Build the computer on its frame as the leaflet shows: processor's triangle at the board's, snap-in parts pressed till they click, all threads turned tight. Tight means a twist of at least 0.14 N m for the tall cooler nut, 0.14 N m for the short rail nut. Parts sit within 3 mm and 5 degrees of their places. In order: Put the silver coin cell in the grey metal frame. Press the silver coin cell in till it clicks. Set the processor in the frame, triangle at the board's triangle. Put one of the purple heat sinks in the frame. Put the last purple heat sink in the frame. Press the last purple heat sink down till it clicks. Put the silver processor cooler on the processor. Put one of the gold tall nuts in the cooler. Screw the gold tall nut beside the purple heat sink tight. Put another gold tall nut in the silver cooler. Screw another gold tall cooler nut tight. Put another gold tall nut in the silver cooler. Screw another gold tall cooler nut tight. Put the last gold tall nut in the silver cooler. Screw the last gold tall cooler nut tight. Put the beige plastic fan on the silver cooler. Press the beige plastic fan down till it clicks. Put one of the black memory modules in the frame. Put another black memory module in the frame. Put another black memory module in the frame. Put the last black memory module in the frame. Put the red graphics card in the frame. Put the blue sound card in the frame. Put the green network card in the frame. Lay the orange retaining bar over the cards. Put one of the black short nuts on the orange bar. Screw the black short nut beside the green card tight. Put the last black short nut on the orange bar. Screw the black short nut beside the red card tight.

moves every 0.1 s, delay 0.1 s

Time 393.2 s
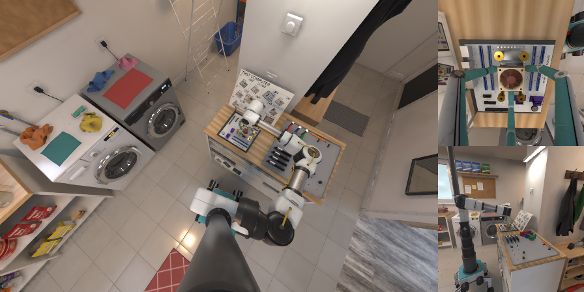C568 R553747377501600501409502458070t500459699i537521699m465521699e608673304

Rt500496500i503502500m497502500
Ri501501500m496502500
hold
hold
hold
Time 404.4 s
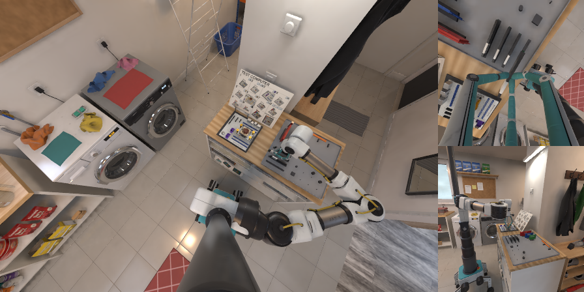C568 R595728328500600499443499418001t500490698i505504697m498504698e642660251

R461505562
R462505562
R462505562501501500500
R462505562
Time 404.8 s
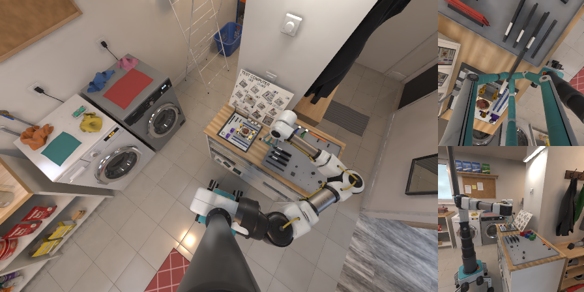C568 R583730350500600499442500419001t500490698i505504697m498504698e633662275

R462505562501502500500e459501554
R462506562
R463510560
R466517555502501500500
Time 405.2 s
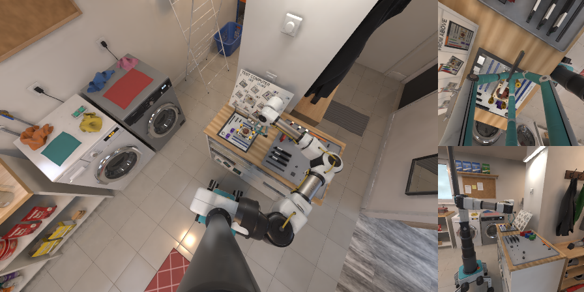C568 R570733372500600499440499420001t500490698i505504697m498504698e619663295

R475527540
R485535524
R493535510
R498529502
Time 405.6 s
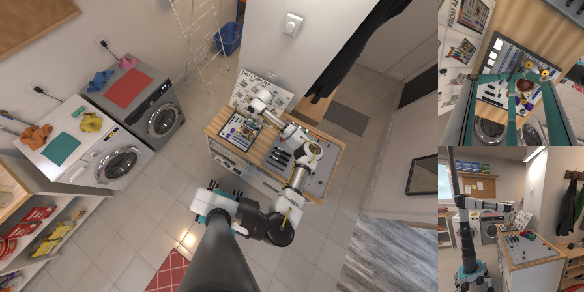C568 R562741388500600499439499420001t500490698i505504697m498504698e605667307

R499517500
hold
hold
hold
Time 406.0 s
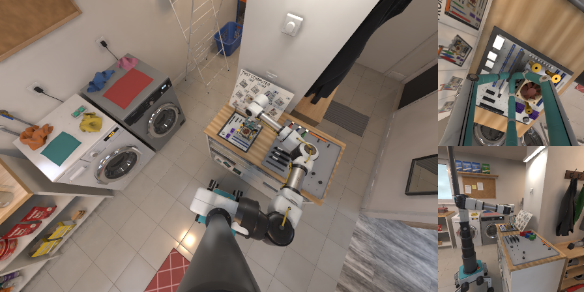C568 R561749389500600500439500420001t500490698i505504697m498504698e604671307

hold
R499501499
R498503499500501500500
R498504499
R498504500
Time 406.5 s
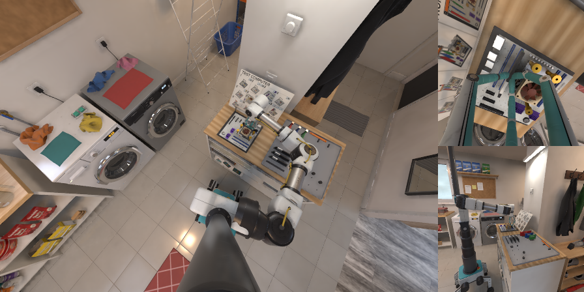C568 R561750389500600500439500421001t500490698i505504697m498504698e604672307

R499504500
R499504499
R499504499
R499504499
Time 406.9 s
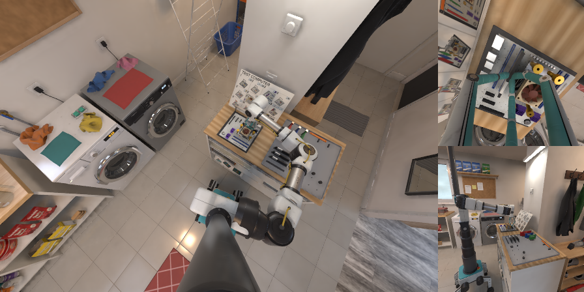C568 R561751389500600500439500421001t500490698i505504697m498504698e603673307

hold
Rt500522491
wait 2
R499502499
R499504499
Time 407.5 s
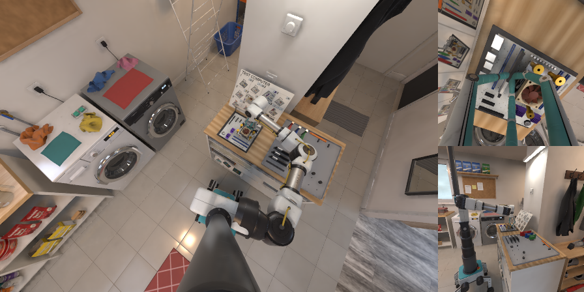C568 R561752389500600501439500421001t500490698i505504697m498504698e604673307

R499506499
R499507499
R499509499
R499510499
R499512499m526482485
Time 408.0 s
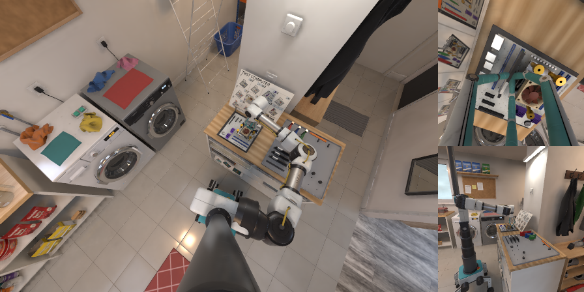C568 R561753390500600501439501421001t500490698i505504697m498504698e604674308

R499513499
R499513499i475484487
hold
R499511499
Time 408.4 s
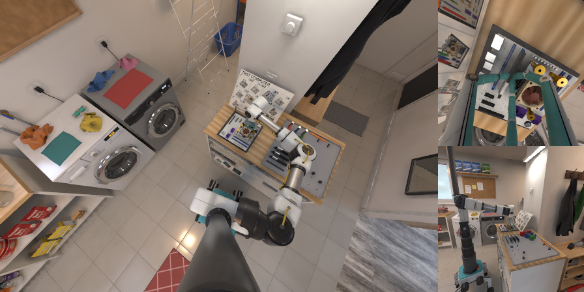C568 R561754391500600501439501421001t500491697i505505697m498505698e603674308

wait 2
R499503499t500511496i487491494m513490493
R499498499t500499500i500500501m500500501e502495500
R499497499i501500500m499500500
R499497499t500499500i501500500m499501500
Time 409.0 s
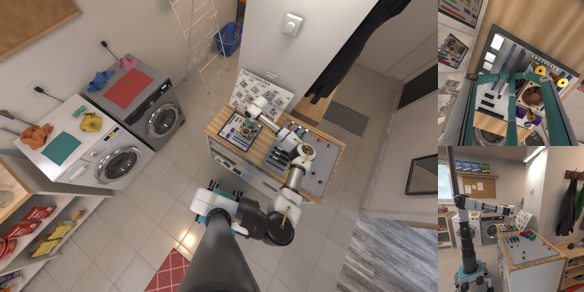C568 R561754390500600501439500421003t500490697i506505698m498505699e603674308

Ri500500499
hold
hold
R499485499m500499499
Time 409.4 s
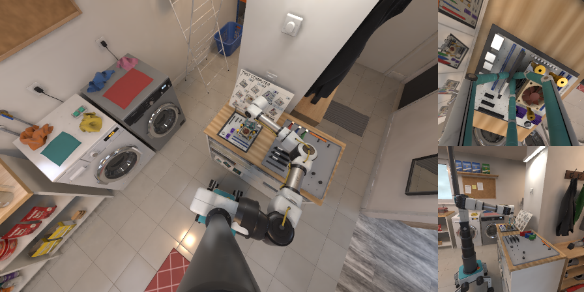C568 R561753389500600500439500421007t500488698i508507698m496507699e603673307

R500471497t500498500i501500500m499500499
R506457490t500493501i506502501m491503500
R514455479t500492501i507503501m488504500
R526467462t500496501i506502501m491502501
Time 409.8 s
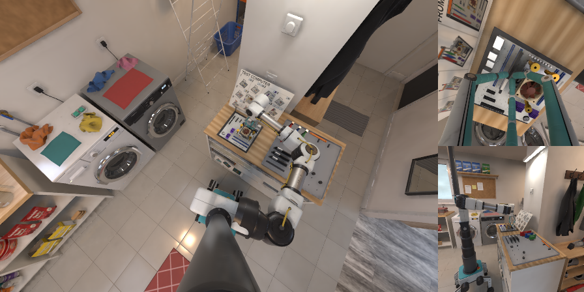C568 R562746388500600501439500421012t500485698i510507698m493507698e606669306

R537481449499499500500t500500501
R544495439e552497447
R546502437499498500500
R546505436i501501500
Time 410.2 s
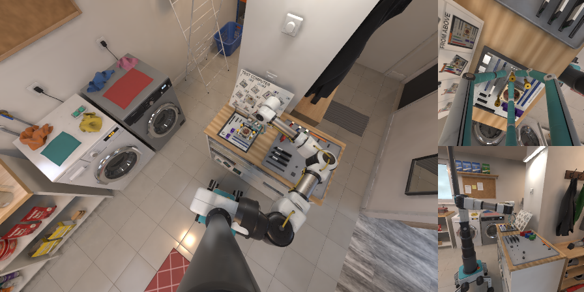C568 R573737373500600501439501421024t500481699i515509699m484510699e621666293

R545505437
R545505437499499500500
R545505437
R544506438499498500500
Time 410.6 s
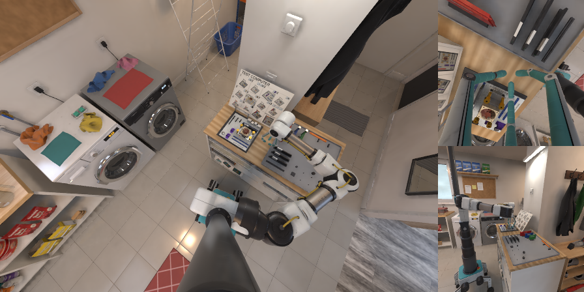C568 R589739351500600501440501420024t500481699i516510699m484510699e635666271

R543507441
R537512449e514493441
R529517459
R517522475
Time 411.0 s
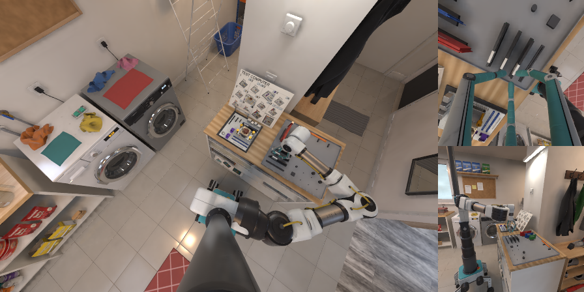C568 R604742330500600501442501419024t500481699i516510699m484510699e643665247

R507523488
R501516497
hold
hold
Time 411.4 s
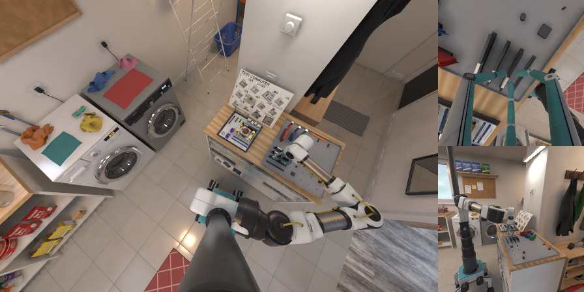C568 R609750324499600500442500419024t500481699i516510699m484510699e643666240

hold
R498506499500499499500
R498512499500498499500
R498515499500498500500
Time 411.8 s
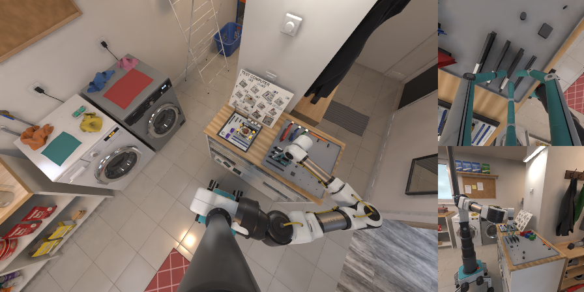C568 R609751324500600500442500418024t500481699i516510699m484510699e643666240

R498513499500498500500
R498508500
hold
hold
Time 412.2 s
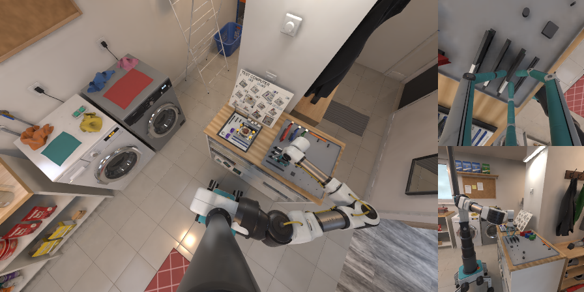C568 R608756324500600500444500417024t500481699i516510699m484510699e643668241

Rt500503500i499499500m502499500
Rt500505500i497498500m504498500
Rt500505500m504498500
Rt500505500i497498500m503498500
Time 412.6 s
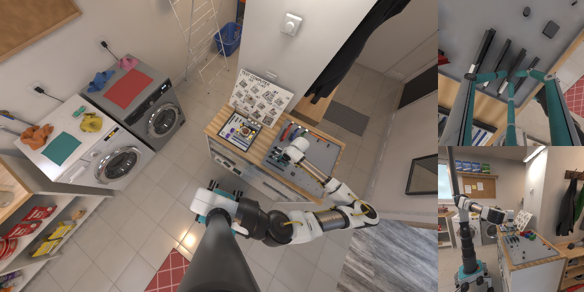C568 R608757324500600500444500417020t500485699i515509699m486509699e643668241

Rt500505500i497498500m503498500
Rt500505500m503498500
Rt500499500i497498500m499500500
Rt500499500m499500500
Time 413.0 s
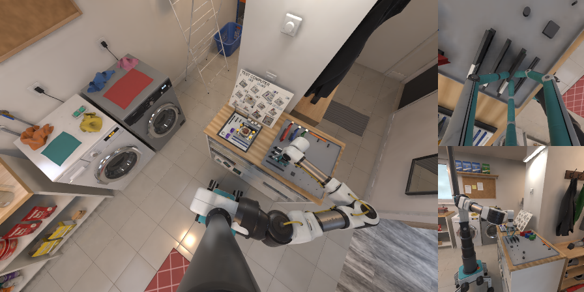C568 R608757324500600500444500417012t500490700i512507699m489507700e643668241

Ri496497500
Ri496497500
Ri496497500
Ri495497500
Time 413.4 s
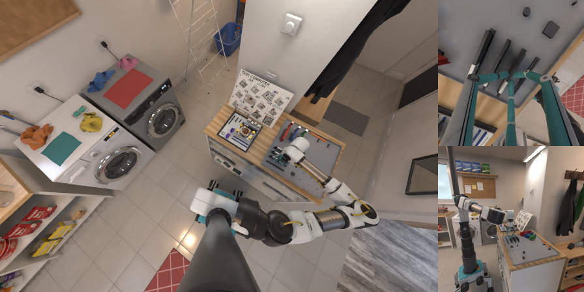C568 R608757324500600500444500417011t500488700i509506700m488507699e643668241

Ri495496499
Rt500503499i498498499m501499500
Rt500512496i488492494m512493495
Rt500521492i478486488m523486490
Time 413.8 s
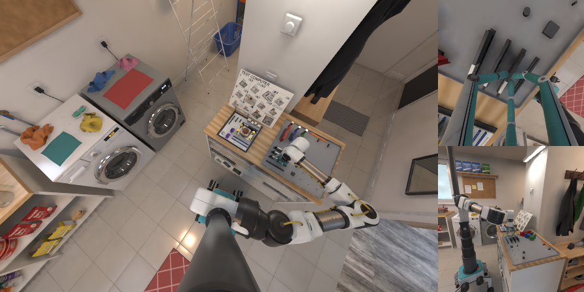C568 R608757324500600500444500417009t500488700i506505700m489507699e643668241

Rt500526489i472481483m527483486
Rt500525489m523484488
Rt500525489i473480484m523484488
hold
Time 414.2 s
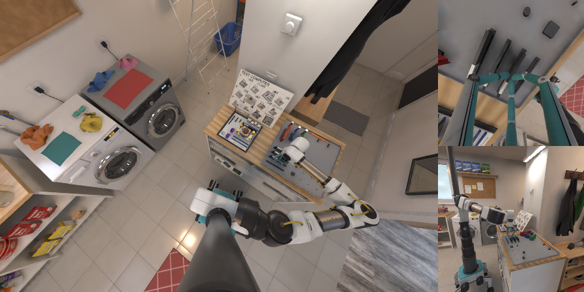C568 R608757324500600500444500417002t500491699i502505698m495505697e643668241

hold
R499488499
R499477499
R498466499i474479485m523483488
